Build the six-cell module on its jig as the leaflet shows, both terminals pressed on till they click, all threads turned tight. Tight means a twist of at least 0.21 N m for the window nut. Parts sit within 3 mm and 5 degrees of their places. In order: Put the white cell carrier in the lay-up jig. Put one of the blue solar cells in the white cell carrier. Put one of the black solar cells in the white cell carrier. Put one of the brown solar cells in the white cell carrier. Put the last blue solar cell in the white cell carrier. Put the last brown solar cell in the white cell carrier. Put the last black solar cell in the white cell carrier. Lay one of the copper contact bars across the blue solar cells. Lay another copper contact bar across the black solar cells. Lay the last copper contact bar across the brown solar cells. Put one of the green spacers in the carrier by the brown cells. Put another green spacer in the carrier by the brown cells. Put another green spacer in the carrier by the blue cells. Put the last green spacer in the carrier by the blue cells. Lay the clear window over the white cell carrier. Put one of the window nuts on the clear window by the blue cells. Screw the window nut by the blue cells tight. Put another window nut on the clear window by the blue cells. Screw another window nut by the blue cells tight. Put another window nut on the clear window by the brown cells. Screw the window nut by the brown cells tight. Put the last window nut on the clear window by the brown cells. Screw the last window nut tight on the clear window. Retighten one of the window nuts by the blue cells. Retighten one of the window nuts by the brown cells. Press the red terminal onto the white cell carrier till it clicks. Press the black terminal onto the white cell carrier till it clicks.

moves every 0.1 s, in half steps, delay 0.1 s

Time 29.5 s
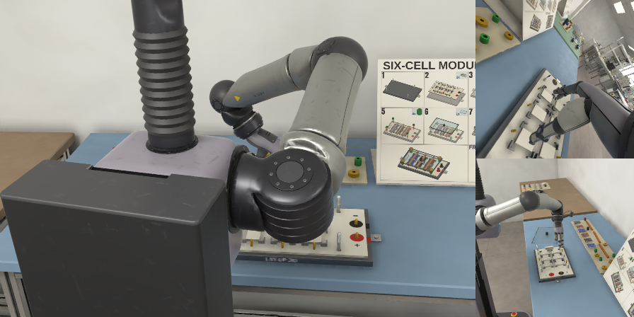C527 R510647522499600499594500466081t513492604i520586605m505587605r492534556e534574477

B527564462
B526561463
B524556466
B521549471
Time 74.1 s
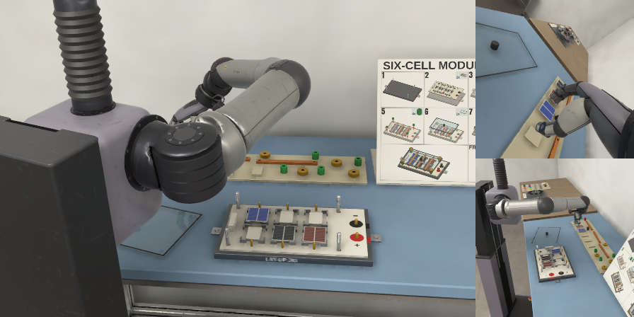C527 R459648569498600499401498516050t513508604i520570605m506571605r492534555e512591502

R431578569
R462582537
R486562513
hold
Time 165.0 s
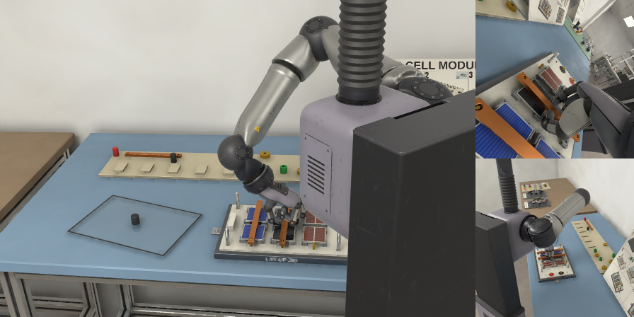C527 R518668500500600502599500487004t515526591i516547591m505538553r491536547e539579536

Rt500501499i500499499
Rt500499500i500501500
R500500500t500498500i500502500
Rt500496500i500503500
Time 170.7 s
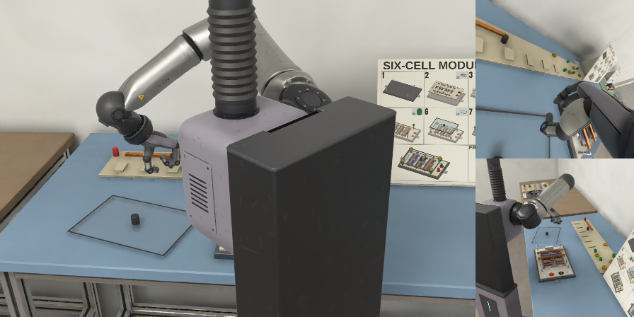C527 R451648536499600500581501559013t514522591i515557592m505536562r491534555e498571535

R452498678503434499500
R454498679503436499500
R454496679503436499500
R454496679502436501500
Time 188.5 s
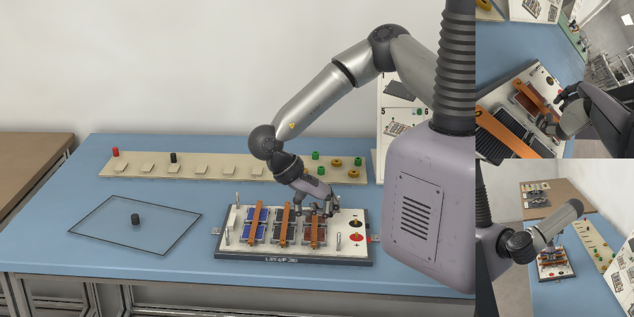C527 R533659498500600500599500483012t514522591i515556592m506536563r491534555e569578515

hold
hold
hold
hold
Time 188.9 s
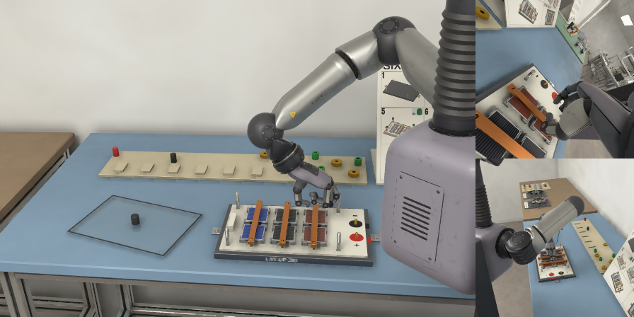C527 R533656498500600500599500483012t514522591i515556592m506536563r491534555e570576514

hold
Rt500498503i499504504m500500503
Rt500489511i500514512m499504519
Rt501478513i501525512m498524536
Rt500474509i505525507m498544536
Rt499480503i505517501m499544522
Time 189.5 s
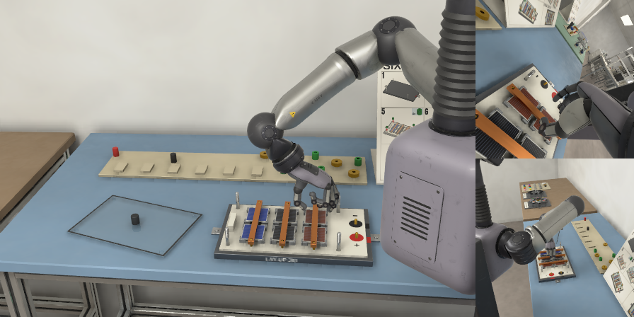C527 R533656498500600500599500483044t515506603i514577605m503548592r491534555e570576514

Rt498489499i504507499m502531506
Rt498495498i502502499m502515500
hold
hold
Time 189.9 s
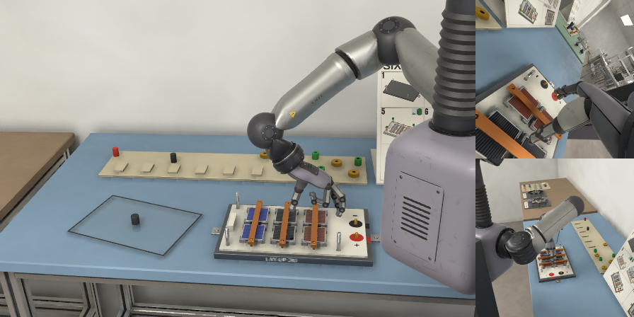C527 R533656498500600500599500483081t513491603i519587605m505588605r491534555e570576514

Rt500499500
hold
hold
hold
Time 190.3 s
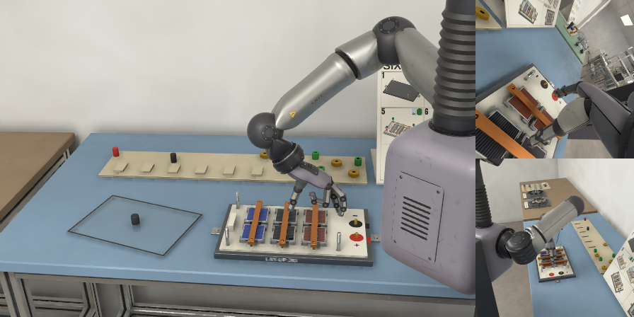C527 R533656498500600500599500483081t513489603i519586605m505589605r491534555e570576514

hold
R498472503500498500500t500507501i501494500m500492500
R496450517500494500500t500512501i501490500m500487500
R488440560500478500500t500515501m500487501
R482452607501460498500t500512500i500491499m500488500
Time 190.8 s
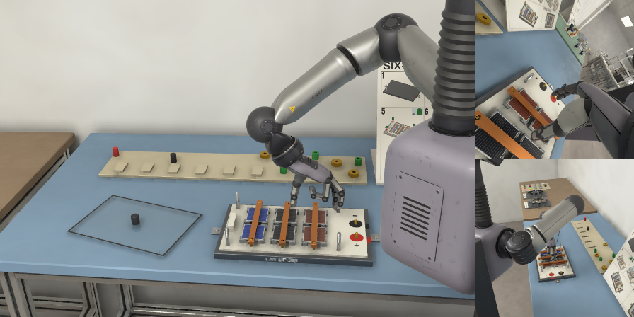C527 R532651501500600500599500486064t513501605i520576606m505578605r491534555e572574514

R475470648501444498500t500512500i500490500m500488500
R471486672502434497500t500512500i500488500m500488500
R470494681502430497500t500512500i500488500m500488500
R471498686502428497500t500501500i500499500m500499500
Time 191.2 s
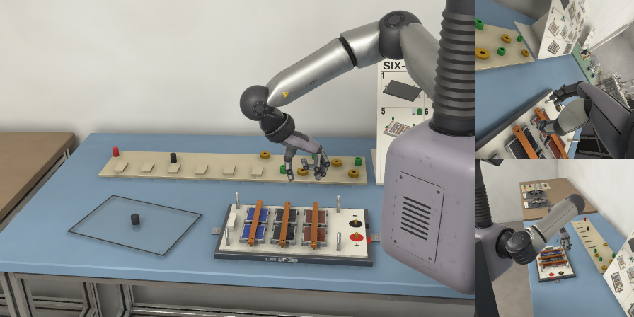C527 R528648525501600500598499518035t513515605i520563606m505563606r491534555e572574514

R469498688502428497500t500509498i499496499m500495498r500500499
R471502686503428495500t500501500i500496500m500496500r500500501
R474524672505434496500t500503500
R476550647504442498500t500504500i500498500m500498500r500500501
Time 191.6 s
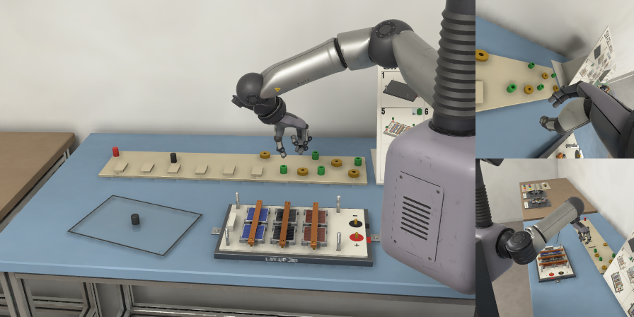C527 R524648554502600500585498553027t513519604i520559605m505558605r491534556e568579515

R484572601504460498500t501519495i499492498m500492497r500500498
R491578555503476499500t500503500i500497500m500498500r500500499
R495560521t500496501i500501500m500502501
R499536504r500500501
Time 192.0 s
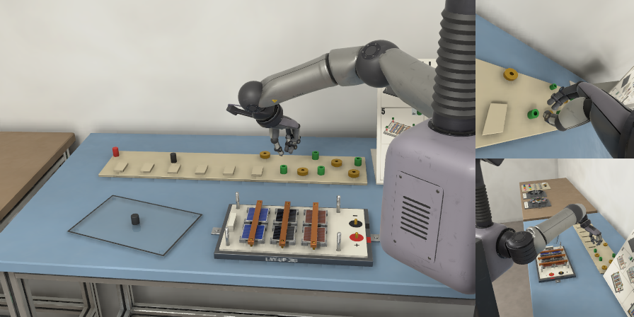C527 R522659567504600501575497566017t513526604i520555605m505555605r491534555e564589515

hold
R499504497
R499500497502500501500
hold
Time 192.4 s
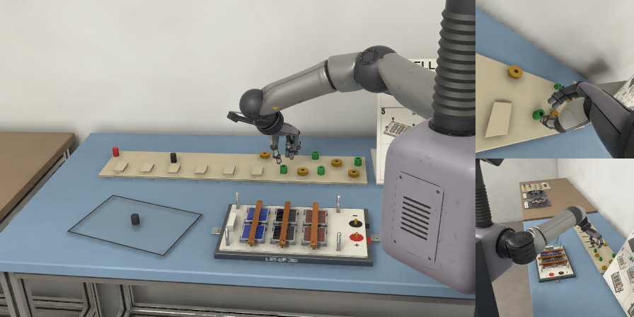C527 R522661567503600502574497567023t513521604i520557605m505557605r491534555e564590515

hold
hold
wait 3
R499514494
R497530493
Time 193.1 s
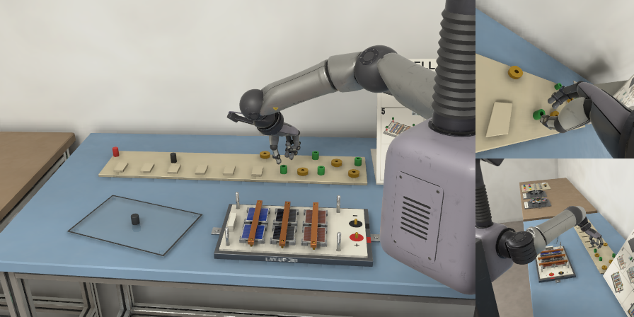C527 R522662567503600502574497567023t513521604i520557605m505557605r491534555e564590515

R497538493
R498536496
hold
hold
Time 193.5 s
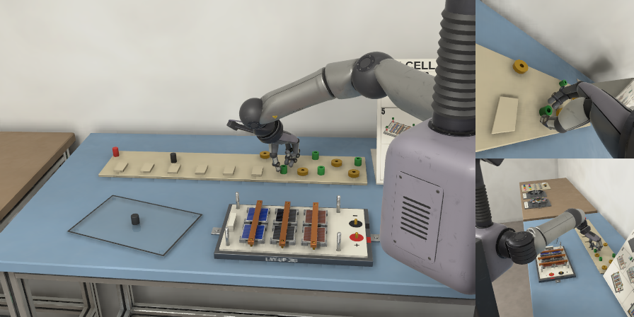C527 R521667567503600502574497567023t513521604i520557605m505557605r491534555e563594514

R499502497
hold
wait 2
Rt500505500i500497500m500495500
hold
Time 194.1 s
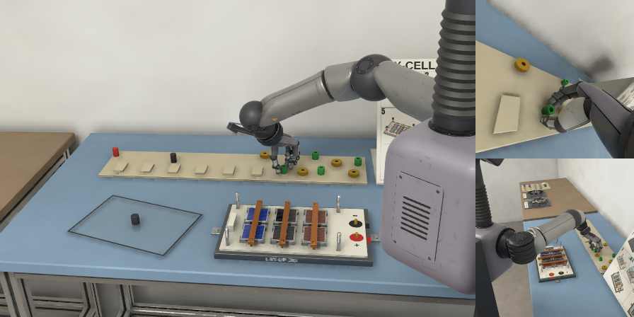C527 R521668567503600502574497567023t513522604i520557605m505557605r491534555e562594514

Ri500497500m500495500
Rt500504500i500496500m500495500
Rt500504500m500495500
Rt499500500i500496500m500495500
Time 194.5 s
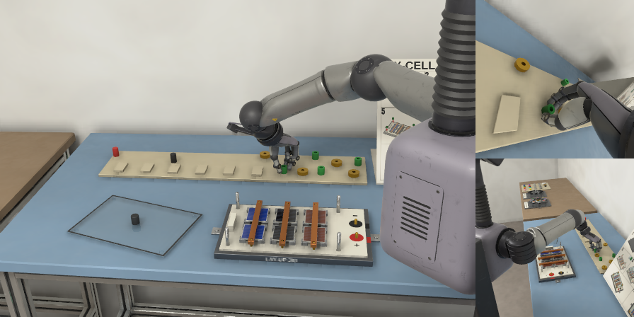C527 R521668567503600502574497567013t513526605i520553605m505551606r491534555e562594514

Rt500503499i500500499m500499499
Rt500508497i500499499m500498498r500500498
Rt501510497i499499499m500498498
Ri499497500m500496499r500500497
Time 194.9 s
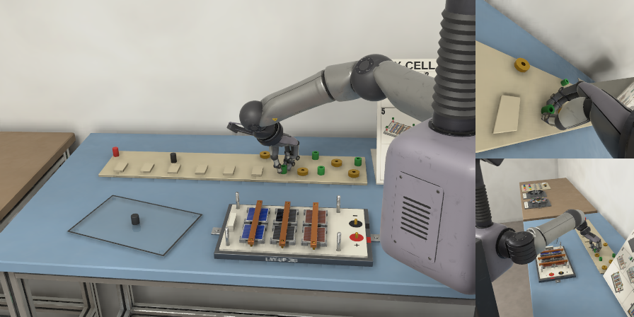C527 R521668567503600502574497567011t513528604i520553605m505551605r491534554e562594514

Rt500507498m500495498
Ri500496499r500500498
Rr500500498
hold
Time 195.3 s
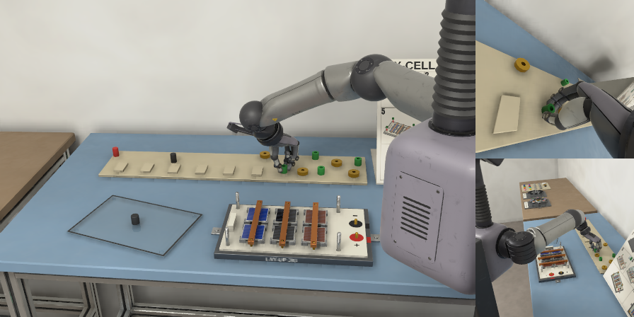C527 R521668567503600502574497567011t513528604i520552605m505550605r491534552e562594514

Rm500496498r500500498
hold
Rr500501498
R499486497
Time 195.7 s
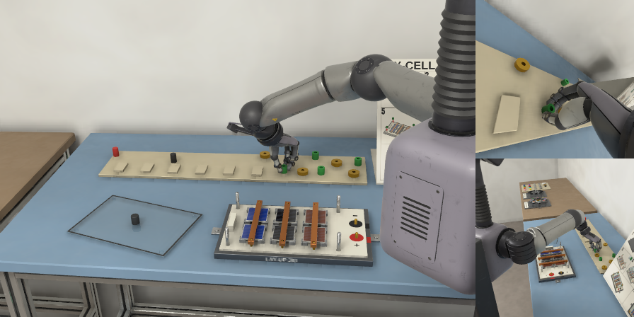C527 R521668567503600502574497567011t513528604i520552605m505550605r491534549e562594514

R499468497
R502436494r500501498
R504404483
R510392458
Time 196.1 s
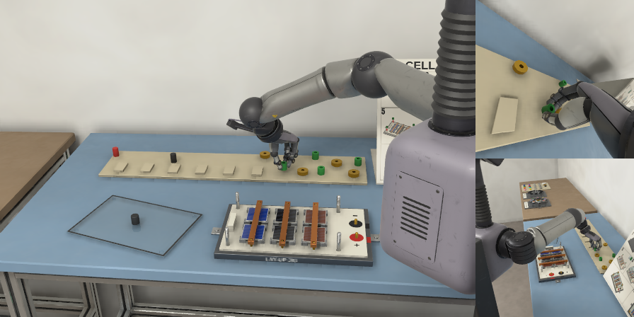C527 R521663567503600502574496567011t513528604i520552605m505550605r491536547e564589515

R519402420500502500500
R526430385498504499500
R534460360498506499500
R535482347499506497500
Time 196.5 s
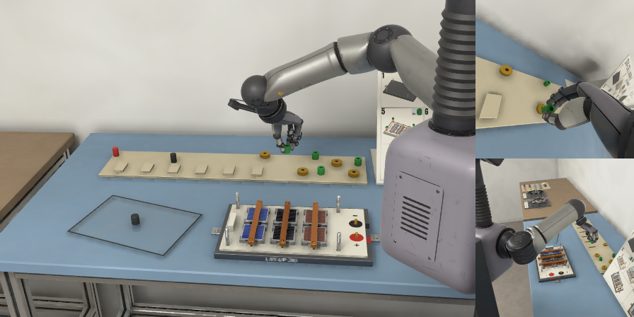C527 R524649555502600502575497566011t513528604i520552605m505550605r491536547e573576515

R537492341501506498500
R538498339499506497500
R538498339498506499500
R538500339498506499500
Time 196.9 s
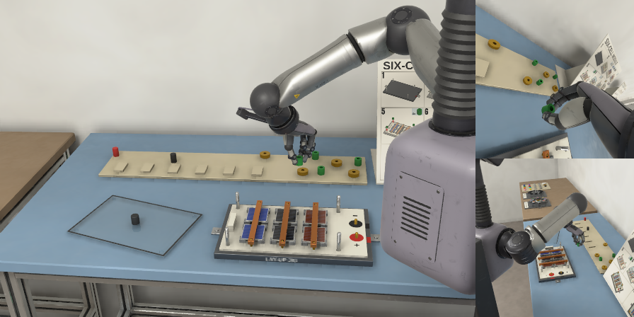C527 R529647531503600503577496564011t513528604i520552605m505550605r491536547e577570514

R538500339498506499500e491484489
R538500339498506499500e477488487
R537500338498506499500e465490483
R536500343498506499500e454490478
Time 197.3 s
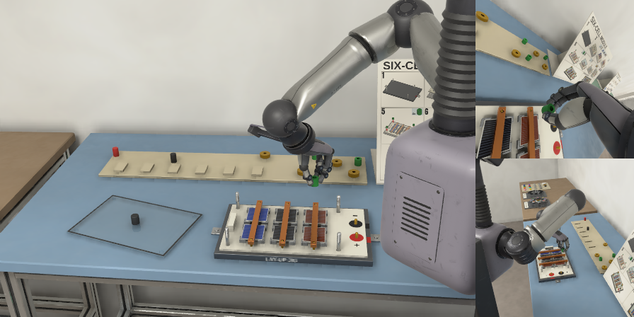C527 R536647504502600503579496562011t513528604i520552605m505550605r491536547e574567512

R535502347498506499500e445496474
R531512371498506499500e443502473
R523528407e446514480
R512534445
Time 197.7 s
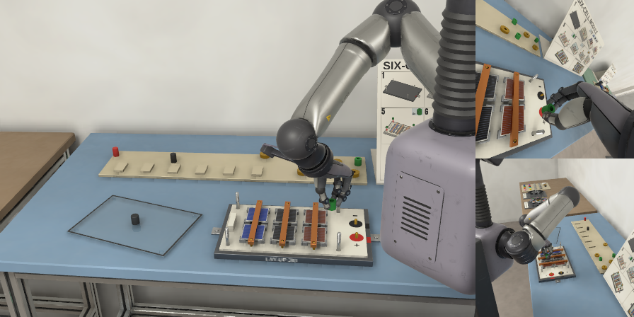C527 R540648484502600503580496560011t513528604i520552605m505550605r491536547e566567508

R507526473
R501514488
Rt501506498
hold
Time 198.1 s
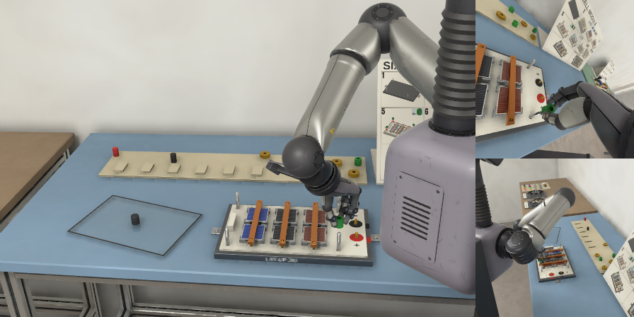C527 R541652480503600502581496559011t513528604i520552605m505550605r491536547e563568508

hold
hold
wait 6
R501508498503500499500
R502516497506500499500
